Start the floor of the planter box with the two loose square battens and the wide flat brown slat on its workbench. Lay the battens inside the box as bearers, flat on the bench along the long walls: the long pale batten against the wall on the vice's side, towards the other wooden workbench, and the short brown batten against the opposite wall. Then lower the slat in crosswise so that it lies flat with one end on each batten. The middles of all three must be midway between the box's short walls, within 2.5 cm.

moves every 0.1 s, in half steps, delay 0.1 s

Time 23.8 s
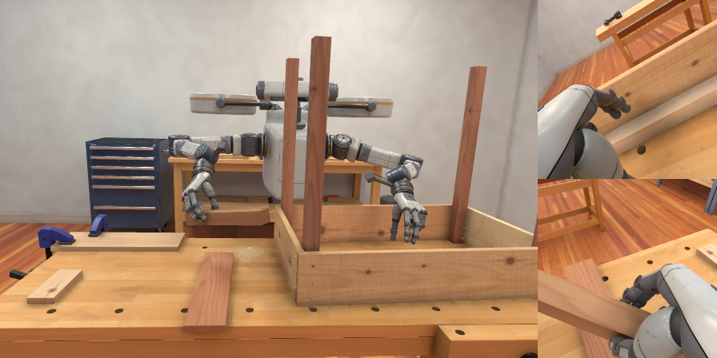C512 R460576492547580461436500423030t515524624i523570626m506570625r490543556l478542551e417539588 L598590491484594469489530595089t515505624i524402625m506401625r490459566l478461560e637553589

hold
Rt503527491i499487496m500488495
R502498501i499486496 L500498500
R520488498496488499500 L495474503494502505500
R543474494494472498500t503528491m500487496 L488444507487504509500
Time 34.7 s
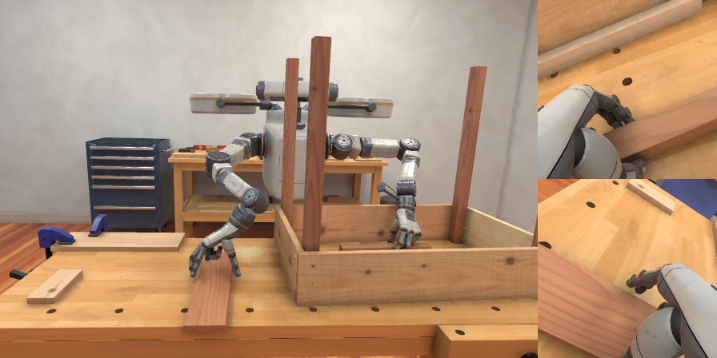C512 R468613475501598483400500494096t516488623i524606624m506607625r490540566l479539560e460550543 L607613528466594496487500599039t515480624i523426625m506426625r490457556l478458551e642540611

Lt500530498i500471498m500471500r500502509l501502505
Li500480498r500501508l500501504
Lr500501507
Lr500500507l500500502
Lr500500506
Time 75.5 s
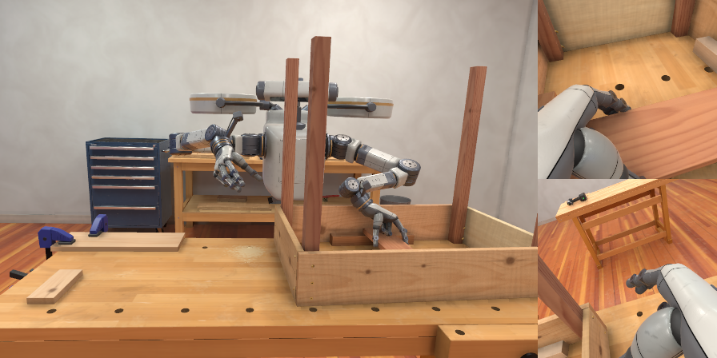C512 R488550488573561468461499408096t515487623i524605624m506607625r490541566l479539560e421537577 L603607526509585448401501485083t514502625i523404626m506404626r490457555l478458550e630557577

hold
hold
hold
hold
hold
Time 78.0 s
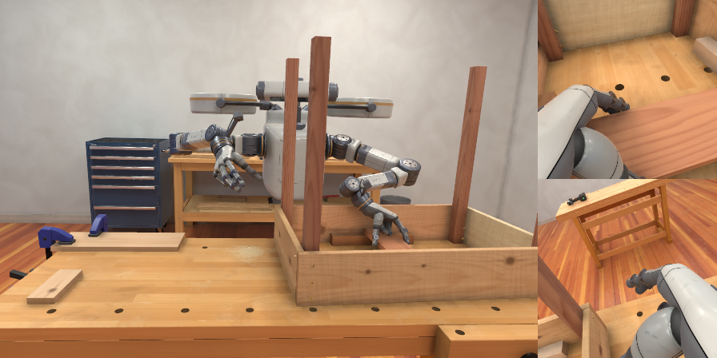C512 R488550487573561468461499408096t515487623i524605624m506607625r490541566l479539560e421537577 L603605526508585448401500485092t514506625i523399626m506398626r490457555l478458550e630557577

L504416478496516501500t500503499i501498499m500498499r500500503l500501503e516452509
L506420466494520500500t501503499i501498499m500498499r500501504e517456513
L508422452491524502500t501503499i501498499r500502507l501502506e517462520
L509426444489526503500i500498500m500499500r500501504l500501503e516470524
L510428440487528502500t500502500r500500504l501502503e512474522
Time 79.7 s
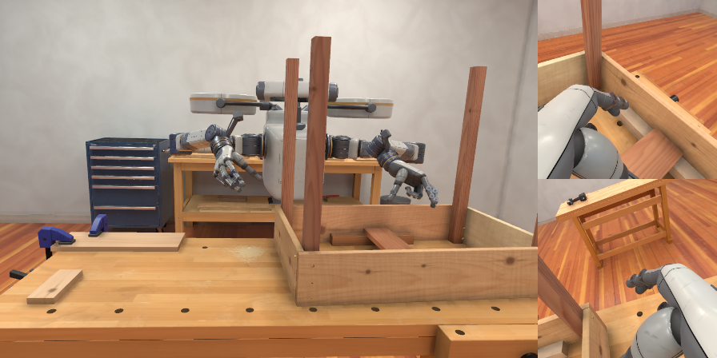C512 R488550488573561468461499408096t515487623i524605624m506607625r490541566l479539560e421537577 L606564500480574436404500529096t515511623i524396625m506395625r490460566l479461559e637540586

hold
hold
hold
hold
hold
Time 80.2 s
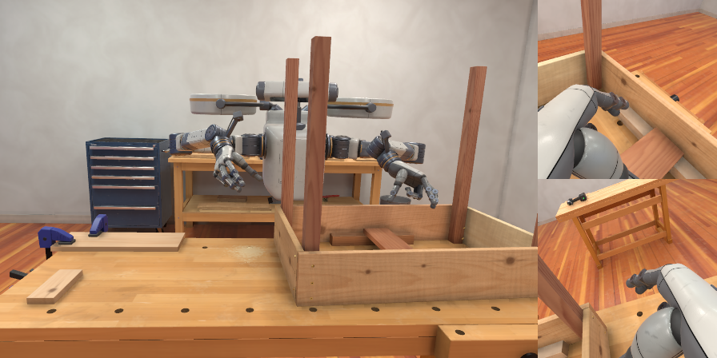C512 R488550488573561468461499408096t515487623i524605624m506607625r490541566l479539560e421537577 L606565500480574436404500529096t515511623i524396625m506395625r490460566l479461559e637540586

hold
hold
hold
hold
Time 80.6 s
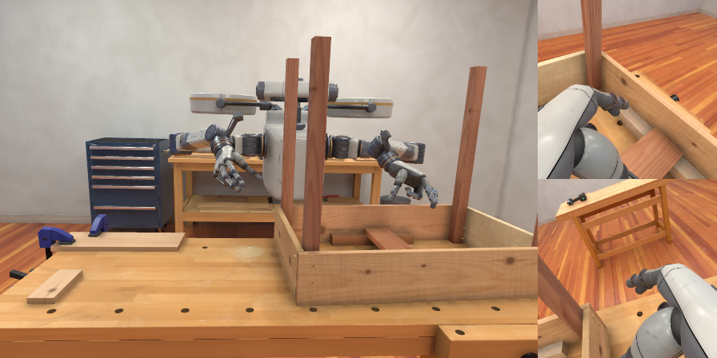C512 R488550488573561468461499408096t515487623i524605624m506607625r490541566l479539560e421537577 L606565500480574436404500529096t515511623i524396625m506395625r490460566l479461559e637540586

hold
hold
hold
hold
hold
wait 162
done
